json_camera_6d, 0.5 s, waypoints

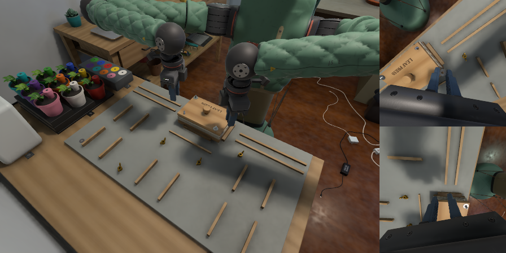R -55 -116 748, 1 66 75, 30 -72 63, 24. L 131 -22 657, 0 66 75, 12 75 -66, 16. Camera 598, 0 -66 -75
{"right": {"position": [-0.055, -0.116, 0.748], "rotation": [-0.952, -0.225, 0.206, 0.305, -0.716, 0.628], "gripper": 0.024}, "left": {"position": [0.131, -0.022, 0.657], "rotation": [0.993, -0.085, 0.079, 0.116, 0.746, -0.656], "gripper": 0.016}}

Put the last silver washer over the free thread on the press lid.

{"right": {"position": [-0.172, -0.080, 0.717], "rotation": [-0.156, -0.741, 0.653, 0.988, -0.115, 0.104], "gripper": 0.027}, "left": {"position": [0.158, -0.066, 0.701], "rotation": [0.611, -0.596, 0.521, 0.792, 0.458, -0.404], "gripper": 0.015}}
